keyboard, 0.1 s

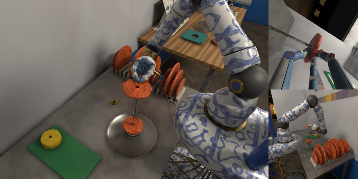R 50 440 485, -27 -8 -96, 2 -100 8, 4, tips 0 -18 146, 5 4 146, -6 4 146. Base. Camera 767, 5 71 70, 100 -7 0

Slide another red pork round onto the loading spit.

> f1 s1 i3 l1 z8
